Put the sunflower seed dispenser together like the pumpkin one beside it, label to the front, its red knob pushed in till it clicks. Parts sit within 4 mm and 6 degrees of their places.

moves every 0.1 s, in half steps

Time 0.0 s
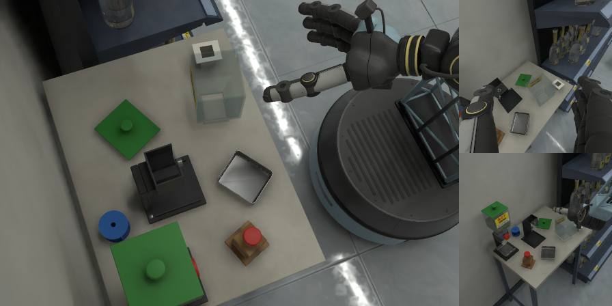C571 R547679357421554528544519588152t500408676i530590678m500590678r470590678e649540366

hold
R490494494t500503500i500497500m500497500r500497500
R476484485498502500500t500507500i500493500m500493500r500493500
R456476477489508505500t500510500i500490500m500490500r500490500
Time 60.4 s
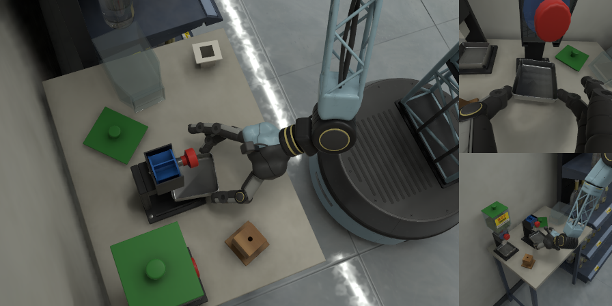C571 R514749325423561482472494596083t500445676i530595676m500551678r470595676e569602390

R457522507501466512500
R468520503498478509500
R483512498497490505500
R494504499498496502500
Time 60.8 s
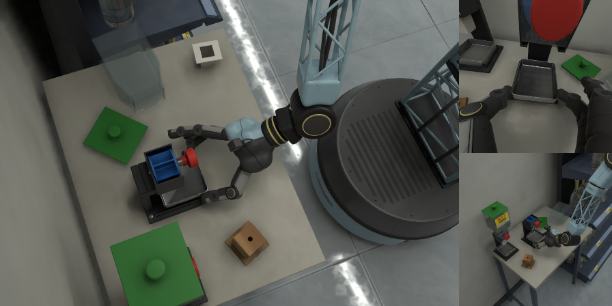C571 R508752325424557471460493591083t500445676i530595676m500551678r470595676e567609398

hold
hold
R489508498507500503500
R479514496513500505500
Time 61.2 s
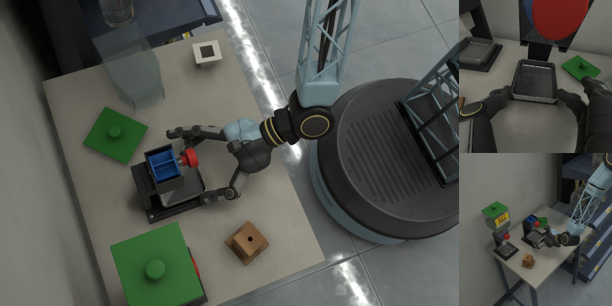C571 R507753325423557472459489591083t500445676i530595676m500551678r470595676e566609397

R476516493510500506500
R480514492505500503500
R490508492
R497504488500500500500
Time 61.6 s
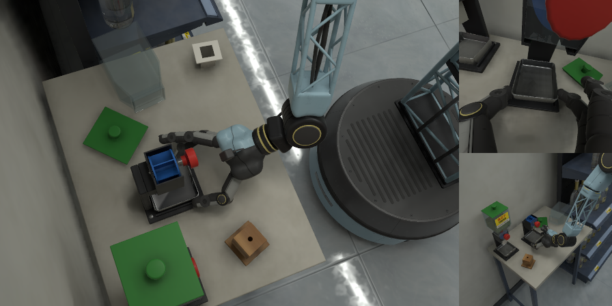C571 R504756323422557474459486590083t500445676i530595676m500551678r470595676e565612392

R500508492493500497500
R500508500489500496500
R498508502491500496500
R499506504495500497500
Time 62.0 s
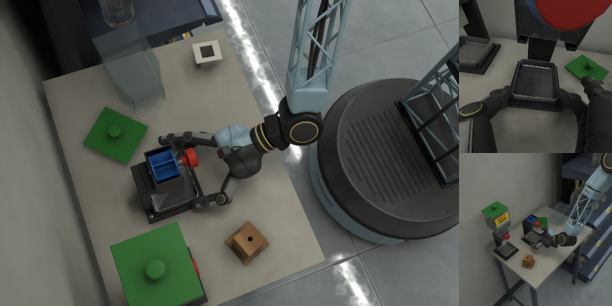C571 R503757324424557470459493591083t500445676i530595676m500551678r470595676e564614396

R499504504498500500500
R498504502
hold
hold
R500500500502500500500t500521497m500467494
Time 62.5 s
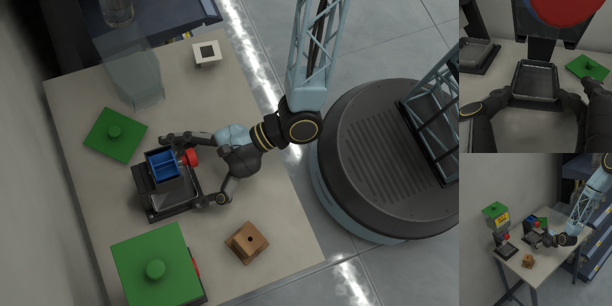C571 R503757324424557469459494591083t500445676i530595676m500551678r470595676e564615398

R500498502t500501500m500499500
Rt500499500m500501500
R500498500
Rt500500501
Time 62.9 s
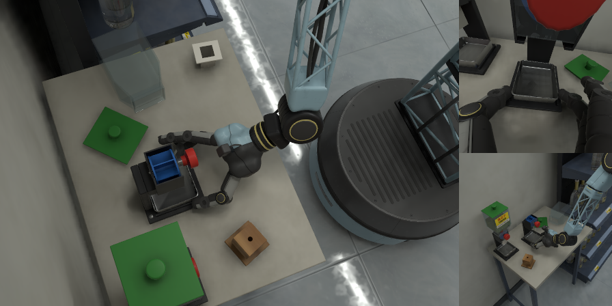C571 R503757324424557470459494591088t500443676i530595676m500554678r470595676e564614397

R500500500t500500501m500500501
Rt500495501i500502499m500504500r500502499
Rt500487500i500515492m500511500r500514492
Rt500484499i500522487m500512499r500520489
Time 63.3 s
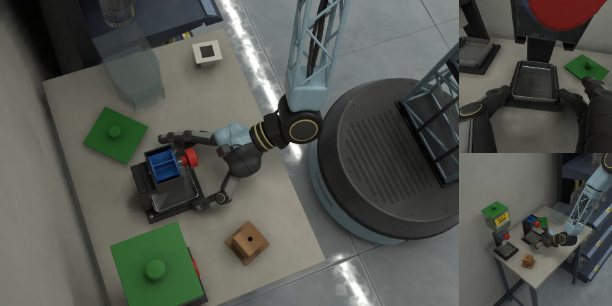C571 R503757324424557470459493591097t500438677i530599674m500558678r470599674e564614397

Rt500488499i500521486m500508500r500518489
Rt500495500i500514490m500503500r500513491
Rt500500499i500509493r500511492
Rt500502500i500505495
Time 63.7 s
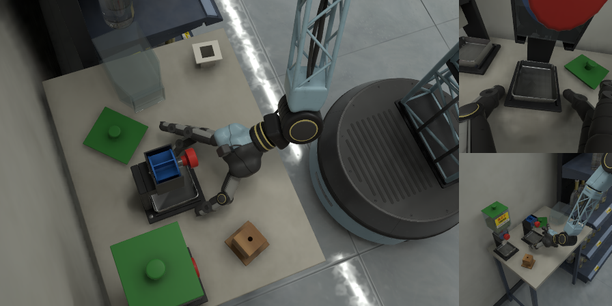C571 R503757324424557470459493591116t500427676i530622660m500566678r470619661e564614397

Rt500503500r500505496
Rt500503500i500502498
R502498502t500503500i500503497r500501499
R520490508t500503500i500503497
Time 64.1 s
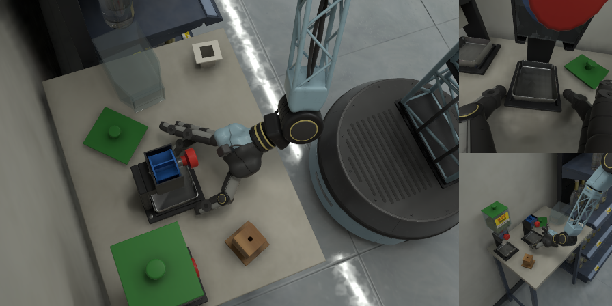C571 R503756324424557470459493591113t500430676i530621661m500566678r470624657e564614397

R538480516500502498500i500505496
R549472526496510491500i500503497
R549474536494522481500
R538480551494536471500i500505496
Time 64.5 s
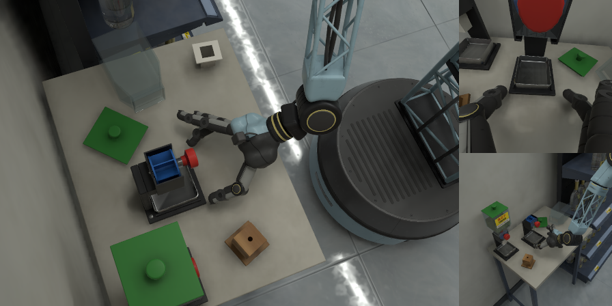C571 R513752330426562475466498594111t500432676i530620661m500566678r470625657e568606400

R526486562492546465500i500503497
R518492564492554465500e535430472
R514494563495556468500t500501500i500504496m500499500e539426426
R508496556496554474500t500505500m500496500e535436415
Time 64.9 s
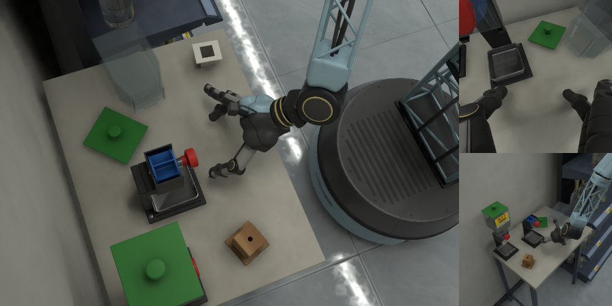C571 R518750344437578497504508600111t500432676i530619662m500566678r470625657e576591394

R503496551499554478500t500508500m500492500e526458433
R499500551502554481500t500510500m500490500
R498502549505554485500t500509500m500489500e506492462
R499502549505556487500t500507500m500489500e493510495
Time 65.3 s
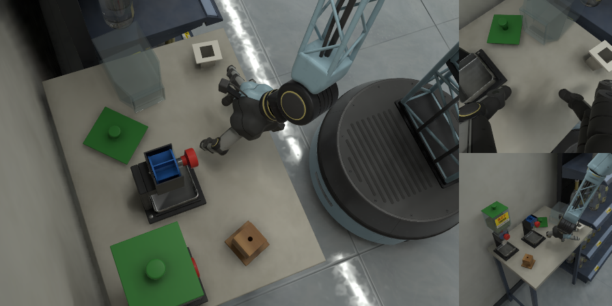C571 R518750356451585519543505590091t500441676i530620661m500556678r470625657e579586384

R498506556508560490500t500506500m500488500e482526504
R493510563513564493500t500506500m500488500e478534494
R491512561516564499500t500507500m500488500
R491514563519562502500t500508500m500489500
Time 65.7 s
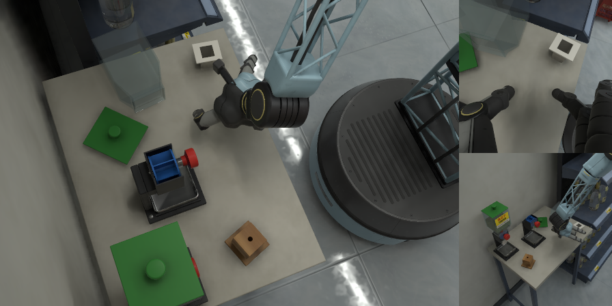C571 R518751369469584544579497561071t500448676i530620661m500542678r470625657e575592384

R489516562519556504500t500510500m500495500
R488516556518548506500t500511500m500496500
R489514543516534507500t500501500
R491512533513522505500t500508498i500503498m500483496r500497503
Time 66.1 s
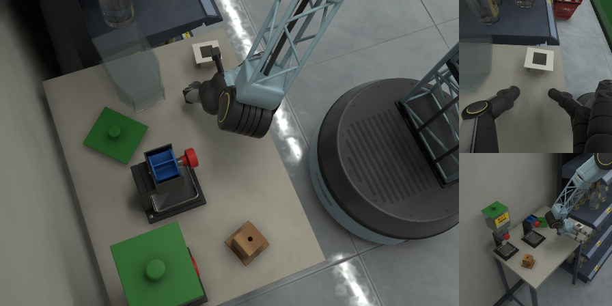C571 R516754382485577562596495529055t500457676i530620661m500535678r470625657e570602380

R494506520509512502500t500502500i500505496m500499500r500500499
Rt500505500
Ri500502498m500502500r500501499
Rt500503500m500504500
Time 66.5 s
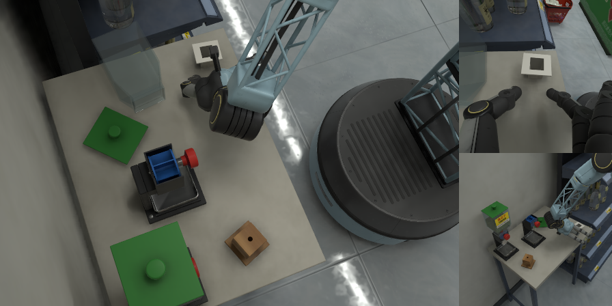C571 R515755384488574566597495524047t500461676i530623658m500532678r470621661e568605379

R498500502i500502498r500503497
R496506521r500504496
R492510541
R490514549r500503497
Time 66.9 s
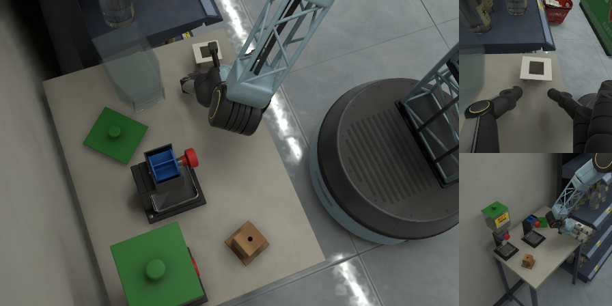C571 R514756389488574566597495524049t500462676i530622659m500534678r470621660e568605381

R489514545t500501500i500502498m500499500r500504497
R491512535t500505500m500496500
R493508524t500508500m500492500
R497504513t500511500i500503497m500490500
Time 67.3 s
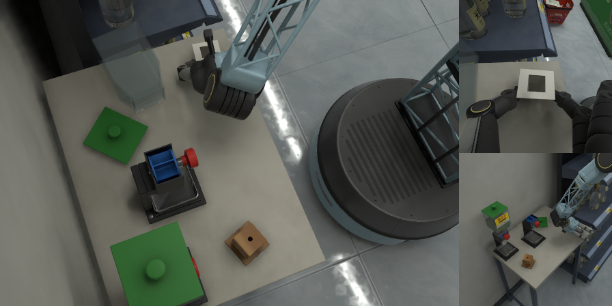C571 R512759397488574566597495524041t500466676i530621660m500531678r470624658e567607385

Rt500504499i500503497m500495499r500499500
Rt500514496i500500499m500480493r500495504
Rt500524491i500497502m500464484r500493506
Rt500531486i500494504m500455476r500492506
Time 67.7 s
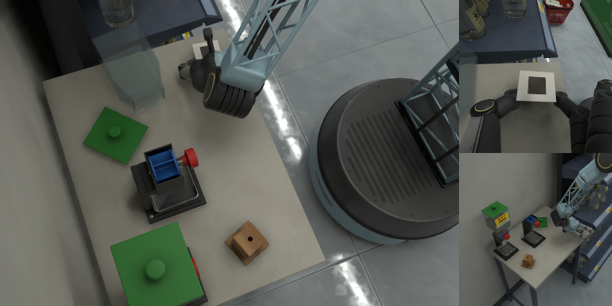C571 R512759397488574566597495524030t500472675i530617663m500525677r470620660e567607385

Rt500530487i500495504m500456477r500492506
R500492500t500531487i500497502m500455477r500492506
R500484500t500530487i500498501m500455476r500492505
R502472500r500492505
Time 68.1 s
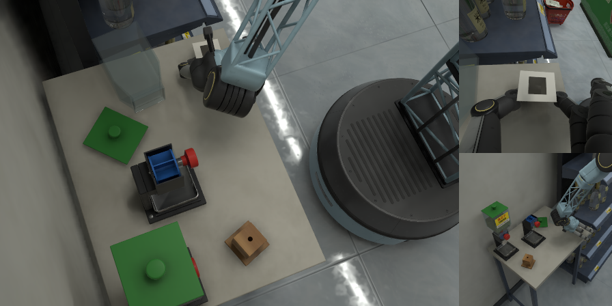C571 R512757397488574566597495524028t500473675i530610669m500525677r470610668e568605386

R500466500i500496503r500492505
R500476500i500494503r500492505
Ri500496503r500492504
Ri500499501r500493503
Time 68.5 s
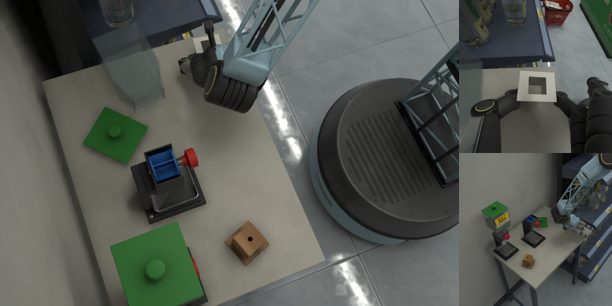C571 R512753397488574566597495524028t500473675i530604672m500525677r470601674e569602386

Ri500498501r500495502
R500496498i500502498r500497502
R501486487498488492500
R506476470495474485500i500499500r500498501
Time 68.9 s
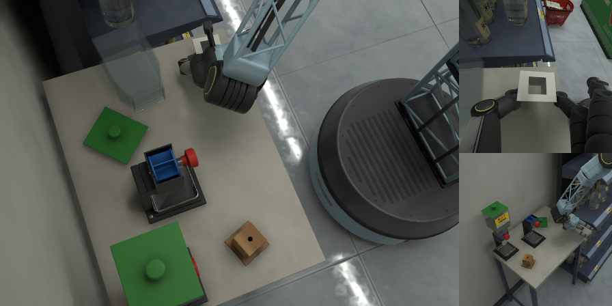C571 R512752396487575565596493527028t500473675i530605671m500525677r470596676e570601386

R509478447488458482500i500495503
R509490428484448483500i500493504
R507496419482440485500
R506498417481436488500e521468520
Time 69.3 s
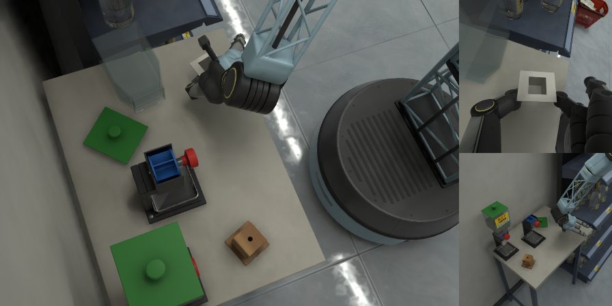C571 R514749381476583550578486562028t500473675i530600675m500525677r470594677e575593388

R506494417482434492500e521468520
R505492419485434497500e520470516
R502490418488434501500e519474510
R502488418489434505500e515480511
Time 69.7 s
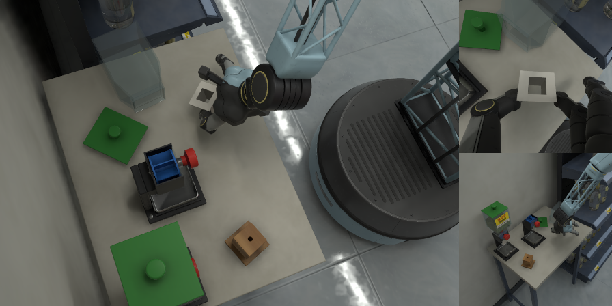C571 R514748362460588525538491592028t500473675i530599675m500525677r470594677e579587391

R499484420492436510500e512486516
R499484420493438514500e505496523
R497482419494440518500e497506533
R492478418495444522500e491516541
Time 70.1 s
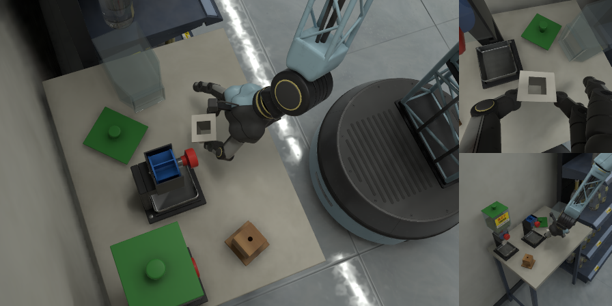C571 R514744344447585499492496600028t500473675i530599675m500525677r470594677e580585395

R487476423497450523500e488524539
R485478430497458523500
R480484445494470520500
R479492462493482516500
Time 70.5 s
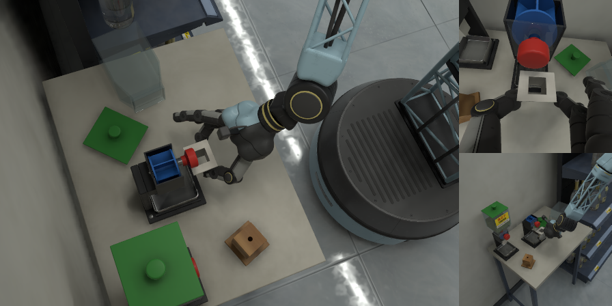C571 R511740328438576479462494592028t500473675i530599675m500525677r470594677e577590401

R484496481494492510500
R492498492
hold
hold
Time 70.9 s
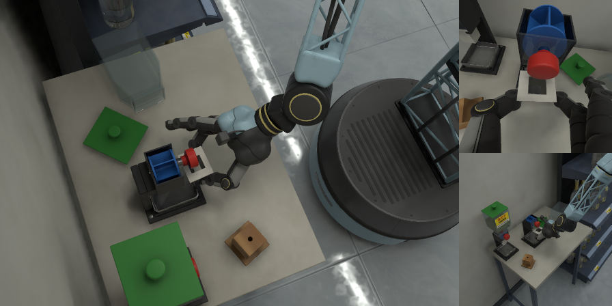C571 R509739326436573475459495591028t500473675i530599675m500525677r470594677e576593403

R500500502498500500500
hold
R498500500
R491502496
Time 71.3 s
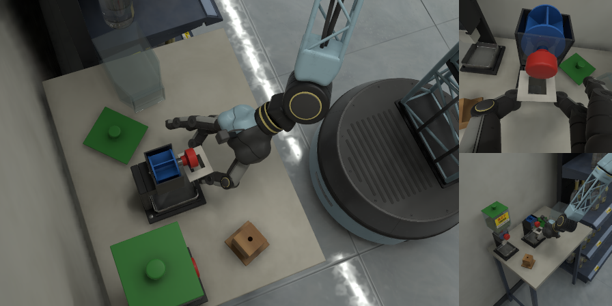C571 R509739326436572475459496591028t500473675i530599675m500525677r470594677e576593404

R487502497502500498500
R489500498
R495498497
R498498498
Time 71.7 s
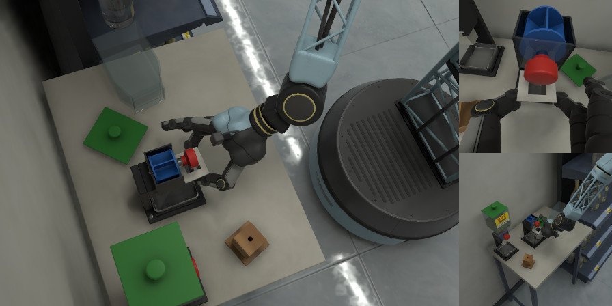C571 R507739325436573475459496591028t500473675i530599675m500525677r470594677e576593402

R496498499
R496496499
R494496501
hold
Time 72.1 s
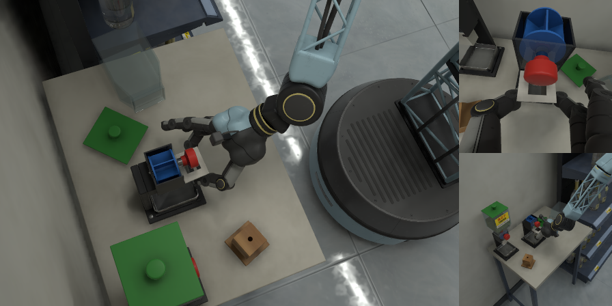C571 R506739325436573475459496591028t500473675i530599675m500525677r470594677e576593402

R492498502
R496500499502504502500
R497500495502508502500
R494500493502510502500
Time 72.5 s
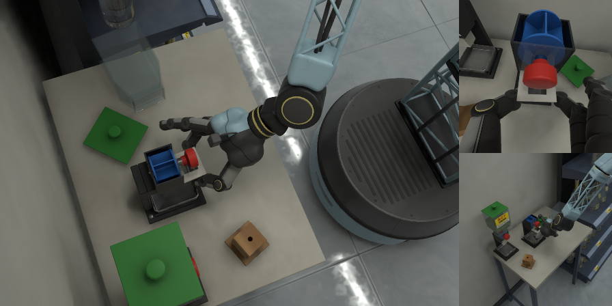C571 R505739325435573478462494592028t500473675i530599675m500525677r470594677e576592400

R495500495502508500500
R499500496
R502500498500502500500
hold
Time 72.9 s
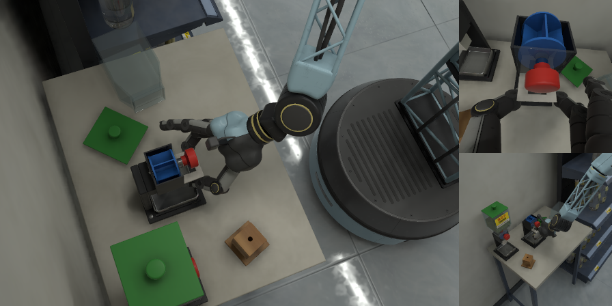C571 R504739324434573481465494594028t500473675i530599675m500525677r470594677e575592397

hold
R495500497t500528489i500499500m500457479
R489500496499500504500t500522492m500465485
R487502497496498509500t500519494i500498501m500470488
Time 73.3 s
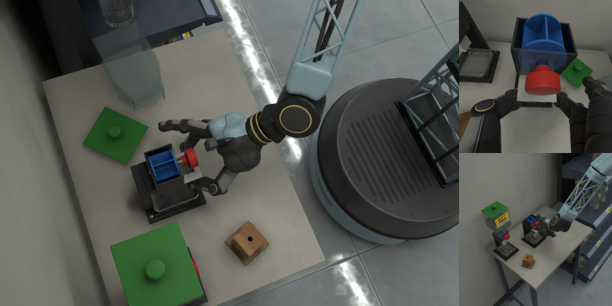C571 R503739324434572480465493594029t500473675i530598675m500525677r470594677e575593397

R487502497493498516500t500516495i500497501m500474490
R487504497491500523500t500514496m500476492
R487504495489500527500t500513496m500478493
R485504495488498529500t500512496m500480493
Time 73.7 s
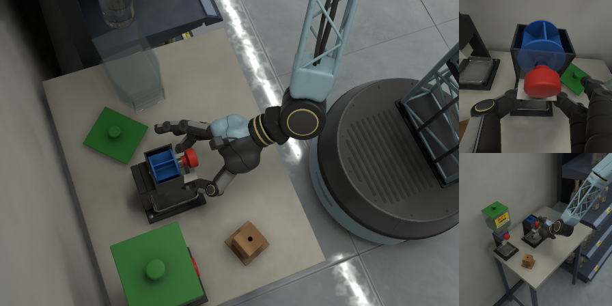C571 R501739323424560476466494594030t500472675i530595676m500525677r470594677e570603403

R480506494486498532500m500481494
R485504495488500529500t500511497m500482494
R484504493489500527500
R484504493492500520500
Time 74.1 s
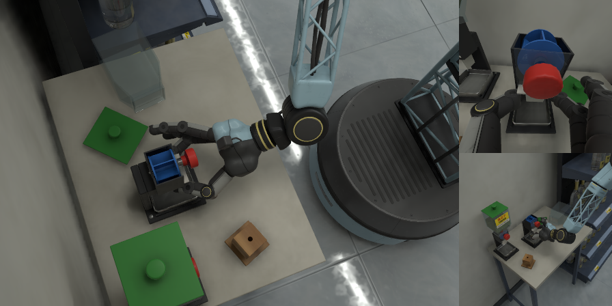C571 R497740321414542471466495594030t500472675i530595676m500525677r470594677e565617408

R485502495495500513500t500511497m500483494
R489502496
R491502496497498505500
hold
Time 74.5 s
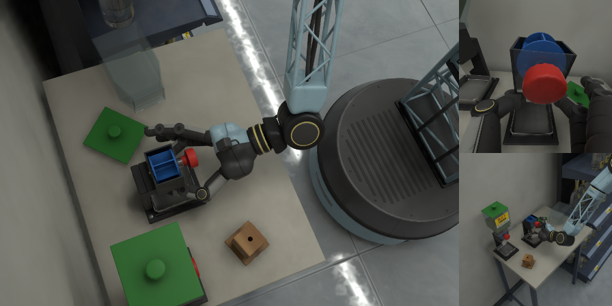C571 R494740320411535469466495594030t500472675i530595676m500525677r470594677e563622409

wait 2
Rt500505499m500492498
Rt500500499m500499500
Rt500499500m500501500
hold
R500500500t500499500m500501500
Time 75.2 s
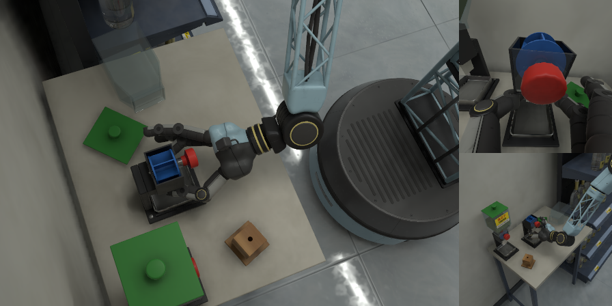C571 R494740320411534469466495594034t500470675i530595676m500527678r470594677e563623409

hold
Rt500496500m500504500
Rt500496500
Rt500498500i500505497r500506497
Rt500499500i500516491m500502500r500517491
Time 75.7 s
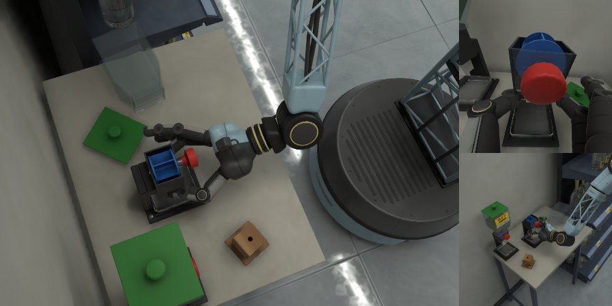C571 R494740320411534469466495594041t500466676i530595676m500531678r470595676e563623409

Ri500520488r500520489
Rt500499500i500519488r500519488
Ri500515490r500514489
Rr500510492
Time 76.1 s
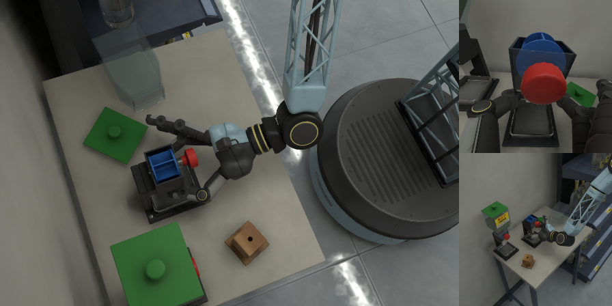C571 R494740320411534469466495594042t500466676i530619662m500532678r470618663e563623409

Ri500506495
R511500506r500503497
R532500514
R546498525506500499500r500501499e507484513
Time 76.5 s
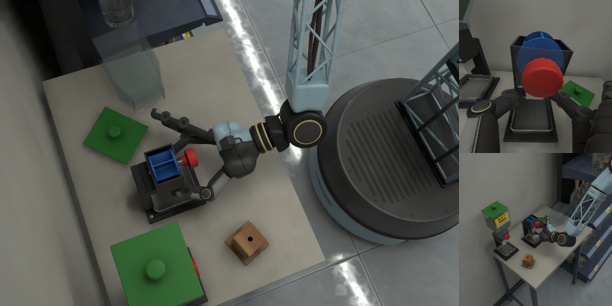C571 R497740321411534469466495594043t500466676i530624657m500532678r470622660e563622410

R549492536518496496500r500503497e516458507
R536484552533492493500r500503497e529434518
R515476568546486488500r500504496e543424546
R496474575550482485500t500496500m500504500e550416551
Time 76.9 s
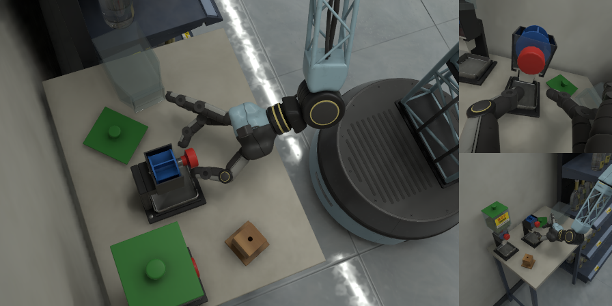C571 R505737332415545473460476588043t500466676i530624657m500532678r470620661e569610416

R487476570548482483500t500493500m500508500e552404513
R483478563547480482500t500490500m500511500e553394472
R477478562549478481500t500488500m500512500
R471478566549476479500t500488500m500512500
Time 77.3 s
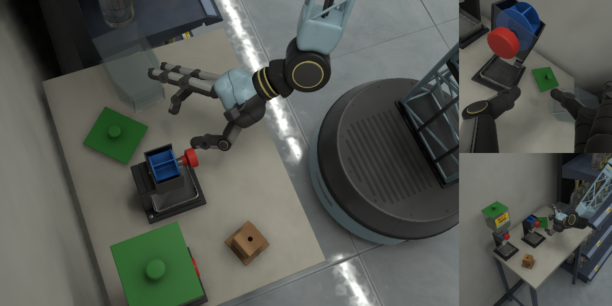C571 R501733348425563480443453567062t500457676i530624657m500542678r470621660e580589413

R468482560545476480500t500487500m500511500
R468482552539478481500t500487500m500511500
R471486547535478482500t500487500m500511500
R472488541531480483500t500488500m500512500
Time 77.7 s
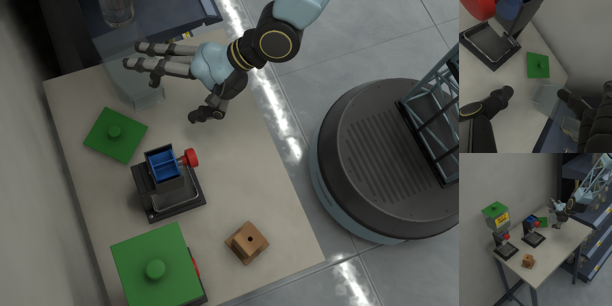C571 R495730360438577489426446540090t500442676i530624657m500556678r470621660e588576397

R473492537529482483500t500488500m500512500
R473492535527482484500t500488500m500512500
R471494535527480484500t500487500m500511500
R467496538527476482500t500491500
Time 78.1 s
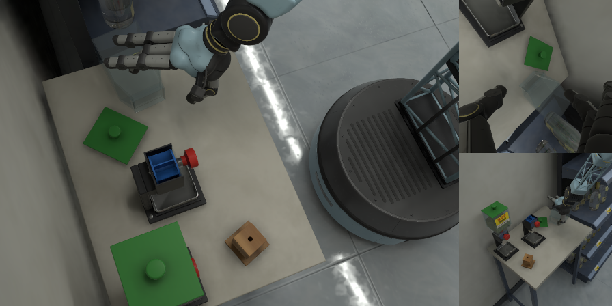C571 R489728369449586496415450517119t500428676i530624657m500571678r470621660e590573378

R466496540528476479500e491522422
R457498548530472477500e480536435
R448498554533466474500e468550448
R443504556532464470500
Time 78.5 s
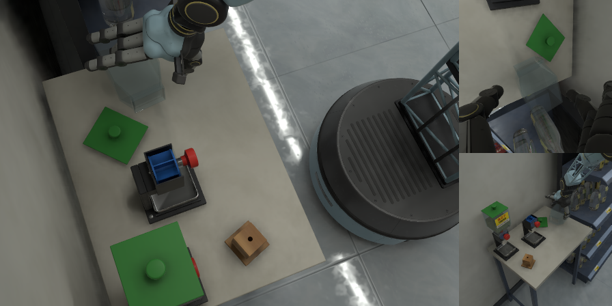C571 R480727379465593506407466487127t500424676i530624657m500574678r470621660e586580366

R438508554530464469500
R443512549527468472500
R450516544521472475500
R463520529514478481500
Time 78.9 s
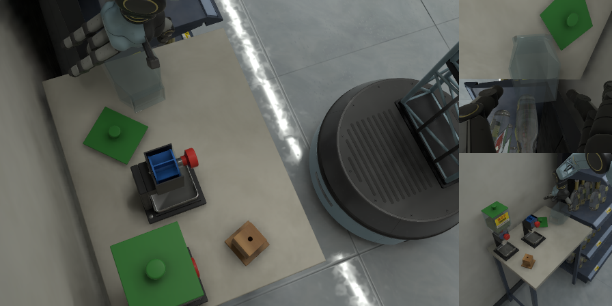C571 R468730390483597518409492459127t500423676i530624657m500574678r470621660e574597365

R476524520510486488500
R488518509505492495500
hold
R500498500500500500500
